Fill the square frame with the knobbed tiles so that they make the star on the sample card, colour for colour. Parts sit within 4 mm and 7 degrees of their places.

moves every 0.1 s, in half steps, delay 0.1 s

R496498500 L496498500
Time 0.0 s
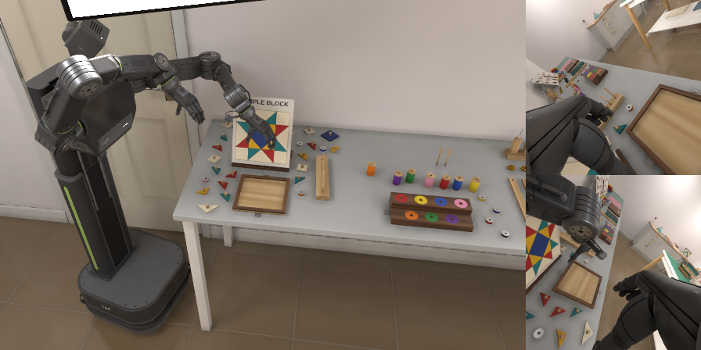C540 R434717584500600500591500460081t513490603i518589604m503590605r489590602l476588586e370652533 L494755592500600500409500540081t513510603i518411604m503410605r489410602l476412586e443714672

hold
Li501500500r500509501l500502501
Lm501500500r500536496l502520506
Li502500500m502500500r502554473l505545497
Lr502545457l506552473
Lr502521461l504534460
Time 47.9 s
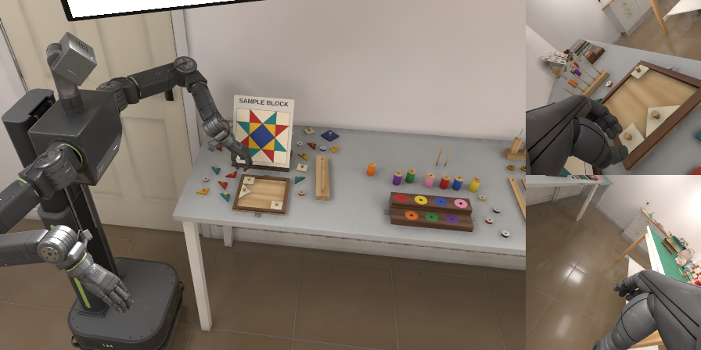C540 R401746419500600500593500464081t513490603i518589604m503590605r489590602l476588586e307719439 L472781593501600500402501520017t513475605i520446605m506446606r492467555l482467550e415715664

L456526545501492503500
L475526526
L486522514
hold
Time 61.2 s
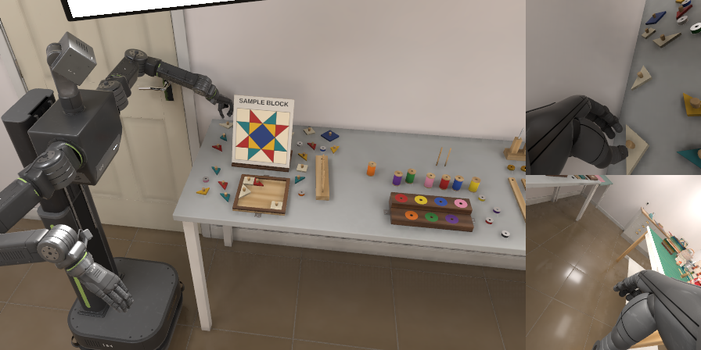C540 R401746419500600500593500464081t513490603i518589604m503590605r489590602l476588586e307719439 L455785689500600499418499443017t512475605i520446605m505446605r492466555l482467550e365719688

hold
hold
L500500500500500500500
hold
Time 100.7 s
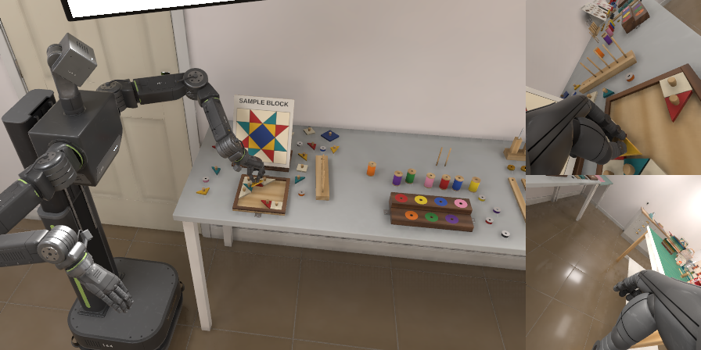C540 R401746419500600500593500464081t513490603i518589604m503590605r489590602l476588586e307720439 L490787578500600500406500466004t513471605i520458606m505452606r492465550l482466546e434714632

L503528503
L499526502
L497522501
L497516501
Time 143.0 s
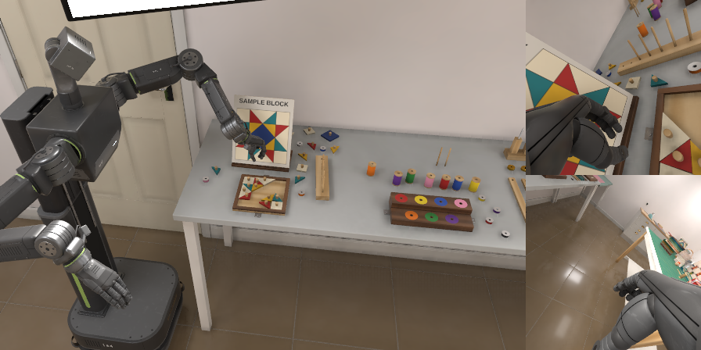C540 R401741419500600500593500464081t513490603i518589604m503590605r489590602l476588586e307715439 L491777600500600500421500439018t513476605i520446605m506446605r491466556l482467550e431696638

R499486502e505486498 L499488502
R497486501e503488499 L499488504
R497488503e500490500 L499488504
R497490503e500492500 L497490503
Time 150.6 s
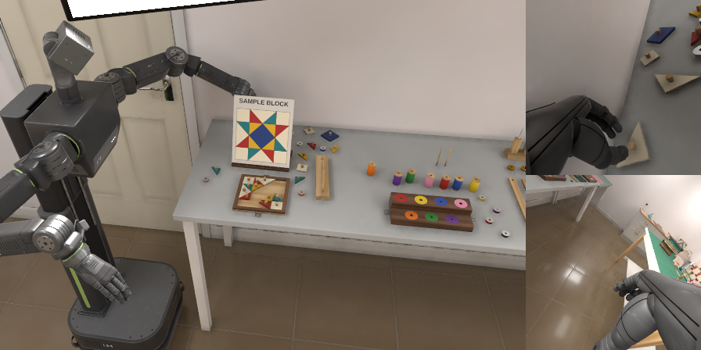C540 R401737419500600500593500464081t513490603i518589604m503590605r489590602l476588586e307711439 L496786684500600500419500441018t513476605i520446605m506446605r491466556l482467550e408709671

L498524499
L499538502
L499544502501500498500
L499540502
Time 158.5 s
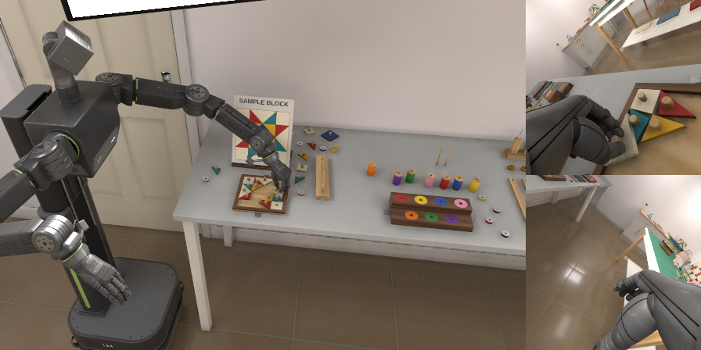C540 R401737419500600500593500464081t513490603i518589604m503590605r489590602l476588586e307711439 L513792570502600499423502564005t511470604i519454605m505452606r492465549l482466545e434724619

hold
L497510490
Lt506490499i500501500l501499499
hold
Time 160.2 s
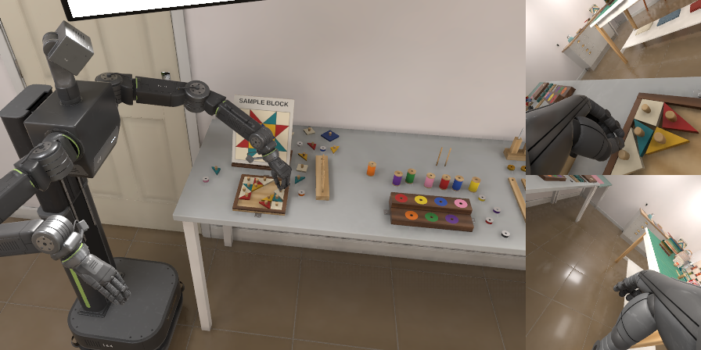C540 R401737419500600500593500464081t513490603i518589604m503590605r489590602l476588586e307711439 L513787568502600499423502564000t513465604i520455605m505457605r492466552l482467547e435720621

Lt500495499i500503499m500502499r500500501l500500501
L497496503t500493497i499504498m500504498r500499499l500500499
L499490504500496500500t500497498i500500499m500500499r500500499
L498486506500492500500t500506500i501494500m500493500r500500501
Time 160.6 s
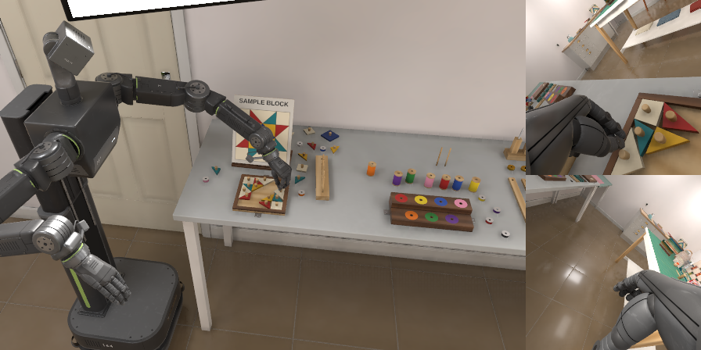C540 R401737419500600500593500464081t513490603i518589604m503590605r489590602l476588586e307711439 L513787568502600499423502564000t513464604i520457605m505458605r492466554l482467549e435719621

L498486510500480500500t499511500i501490500m500489500l500500501
L499490514500470500500m500490500
L500494517501464503500i499494500
L500498517501466503500t500503500
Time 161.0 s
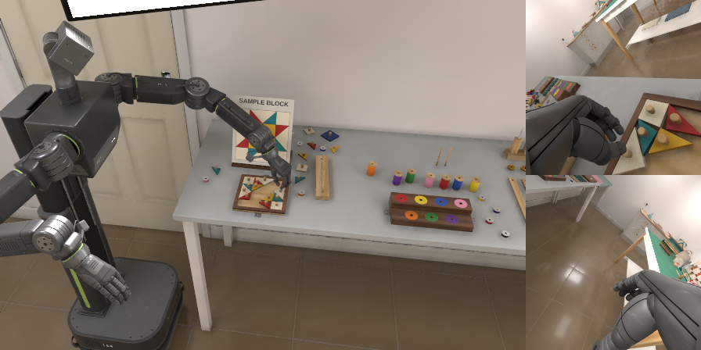C540 R401737419500600500593500464081t513490603i518589604m503590605r489590602l476588586e307711439 L513785569501600500416501555013t512473604i521448605m505448605r492466555l482467550e435715622

L499504513499474502500
L498508510500482500500
L498508506500490500500
hold
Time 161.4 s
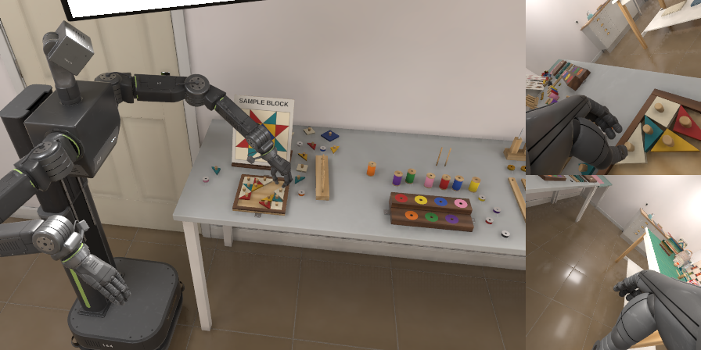C540 R401737419500600500593500464081t513490603i518589604m503590605r489590602l476588586e307711439 L513786571500600500409501541016t512475604i520446605m505446605r492466555l482467550e435714622

hold
hold
hold
L499508504
L499518504
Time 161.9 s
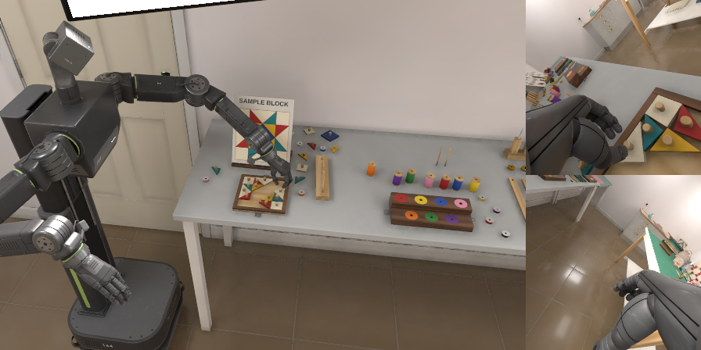C540 R401737419500600500593500464081t513490603i518589604m503590605r489590602l476588586e307711439 L513787571500600500409500541016t512475604i520446605m505446605r492466555l482467550e435714622

L499528504
L499534502e499520480
L497530501500500500500
L497524503
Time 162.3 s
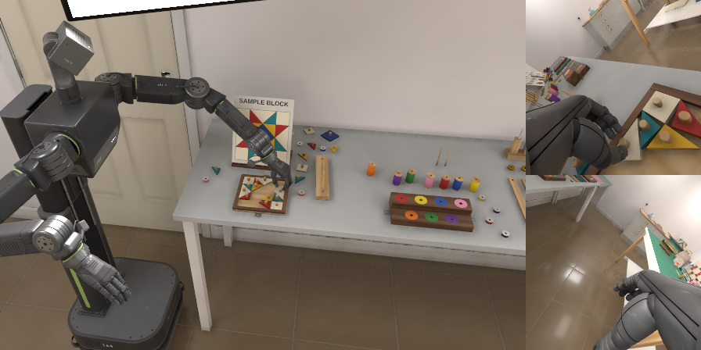C540 R401737419500600500593500464081t513490603i518589604m503590605r489590602l476588586e307711439 L513792571500600500409500541016t512475604i520446605m505446605r492466555l482467550e435717620

hold
hold
hold
hold
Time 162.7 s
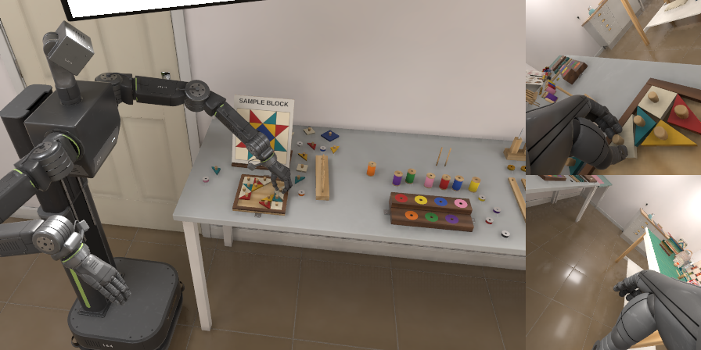C540 R401737419500600500593500464081t513490603i518589604m503590605r489590602l476588586e307711439 L513793571500600500409500541016t512475604i520446605m505446605r492466555l482467550e435718619

Lt500498500i500502500m500502500
Lt500496500i500504500m500504500
hold
Lt500496500i500504500m500504500
Lt500496500i500504500m500504500
Li500504500m500504500
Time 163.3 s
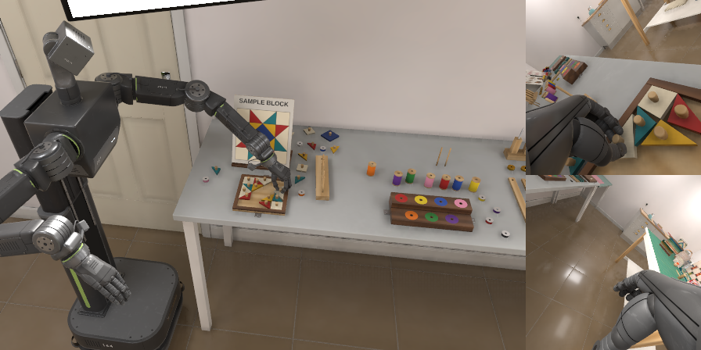C540 R401737419500600500593500464081t513490603i518589604m503590605r489590602l476588586e307711439 L513793571500600500409500541008t513471604i520451605m505451605r492466555l482467550e435718619

Lt500501500m500499500
Lt500496498i500501499m500502499r500500499
L497500501t501492498i499502499r500500497l501500498
L498498499t501493498i500501499
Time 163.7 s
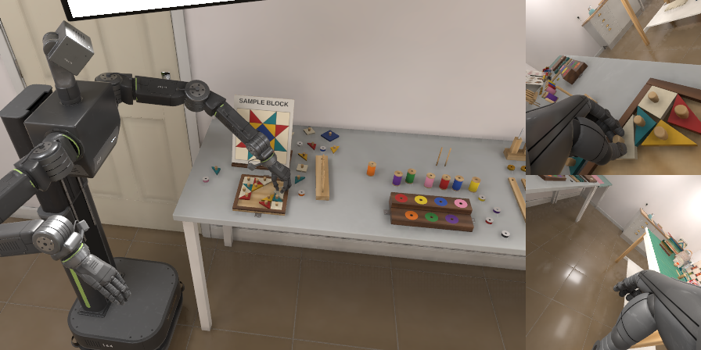C540 R401737419500600500593500464081t513490603i518589604m503590605r489590602l476588586e307711439 L513793571500600500409500541007t512471604i520452605m505451605r492466555l482467550e435718619

L498498495t501495499
L498498493i500502499m500503499r500500498l500500498
L497498490t500496499
L497498490r500499498
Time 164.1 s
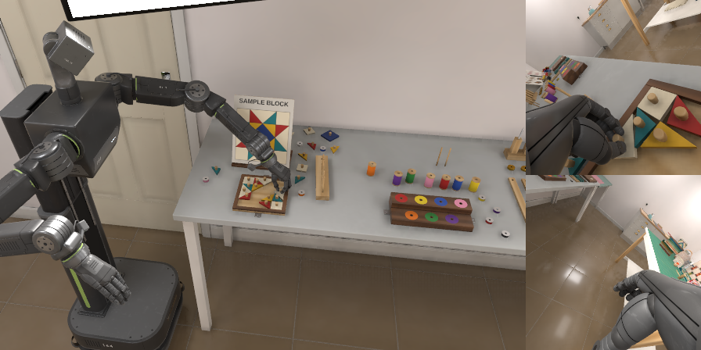C540 R401737419500600500593500464081t513490603i518589604m503590605r489590602l476588586e307711439 L513793570500600500409500541006t513470604i520452605m506451605r492466552l482467547e435719618

L497498490l500499499
L497498490
L497500490l500499499
Lt500495499
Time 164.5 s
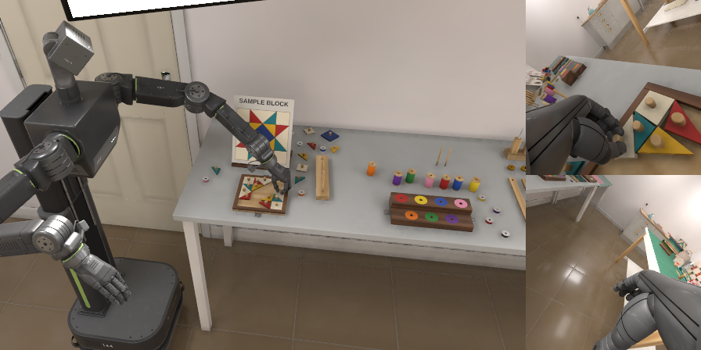C540 R401737419500600500593500464081t513490603i518589604m503590605r489590602l476588586e307711439 L513793568500600500409500541006t513470604i520452605m506452605r492465551l482466546e435719616

Lt500494498r500500499
hold
Ll500500499
Lt501493498
hold
Lt500496499m500501499
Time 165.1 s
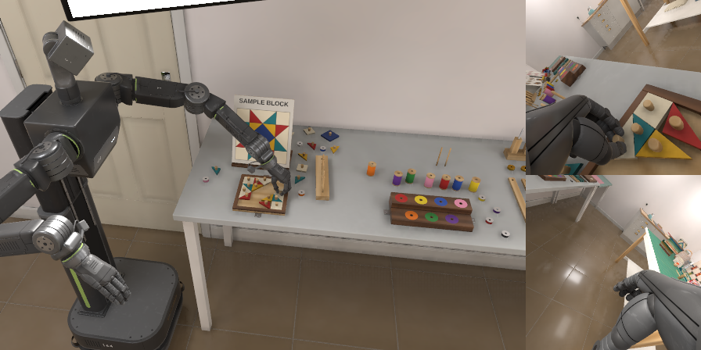C540 R401737419500600500593500464081t513490603i518589604m503590605r489590602l476588586e307711439 L513793568500600500409500541007t513471605i520453605m506452605r492465550l482466545e435719616

Lt499500500i500501500m500501500l500500501
Lt500501500i500499500m500499500
Lt500502500i500498500m500498500
Lt500502500i500497500m500497500
Lt500503500i500496500m500496500
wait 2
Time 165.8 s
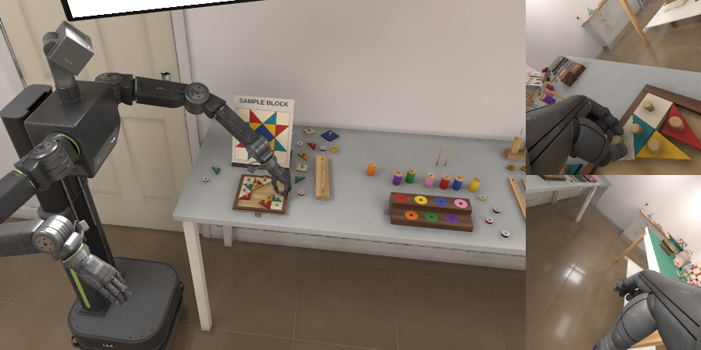C540 R401737419500600500593500464081t513490603i518589604m503590605r489590602l476588586e307711439 L513794567500600500409500541013t512474605i520449605m506448605r492465550l482466546e435719616

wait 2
L497494503m500499500r500500501
L497486503
L497474503i500499500r500500502l500500501
L497458501500502500500r500500503l501501502
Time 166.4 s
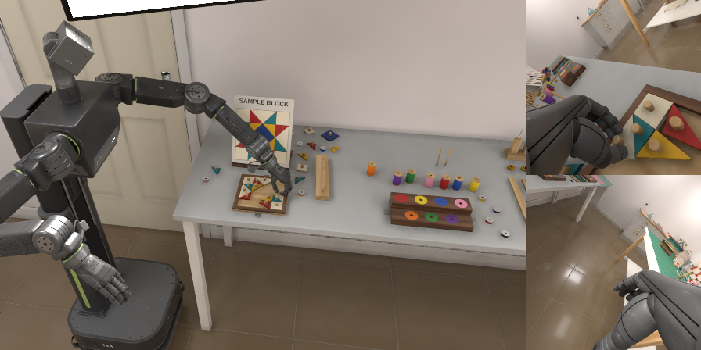C540 R401737419500600500593500464081t513490603i518589604m503590605r489590602l476588586e307711439 L513793568500600500409500541016t512475605i520448605m506446605r492465550l482466546e435718617

L493450497500506500500l501501503
L486446492500512500500i500499501
L477454482500522500500r500500502
L465466473500534500500l500500501
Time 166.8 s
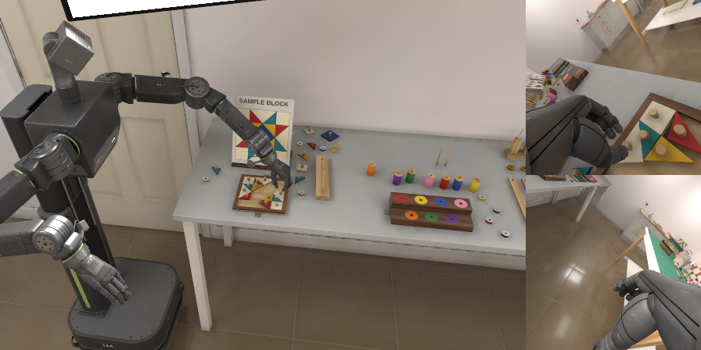C540 R401737419500600500593500464081t513490603i518589604m503590605r489590602l476588586e307711439 L512785567500600500410500544017t512475605i520446605m506446605r492465553l482467549e436713620

L459478467500540500500l500500501
L455488463499544502500r500501501
L455496461499546502500e495508507
L455502463497546501500e499516502
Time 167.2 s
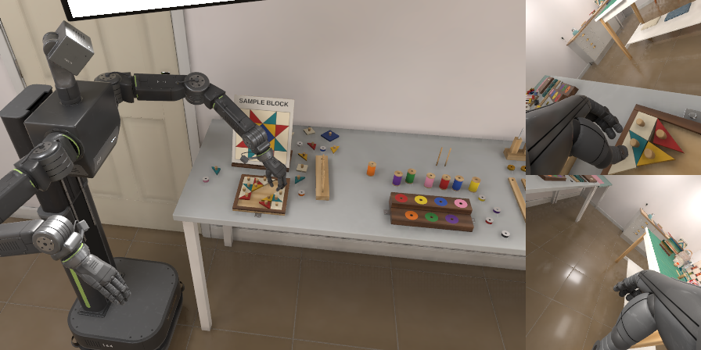C540 R401737419500600500593500464081t513490603i518589604m503590605r489590602l476588586e307711439 L506782561500600501422500563017t512475605i520446606m506446605r492466555l482467550e435713623

L459508467498542499500
L467516474498534499500
L475522482500524500500
L485524490
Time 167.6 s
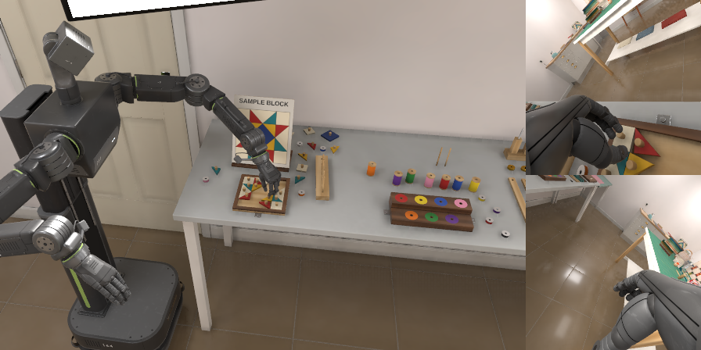C540 R401737419500600500593500464081t513490603i518589604m503590605r489590602l476588586e307711439 L500783556500600500438500578017t512475605i520446606m506446605r492466555l482467550e435716623

L491518496
hold
hold
hold
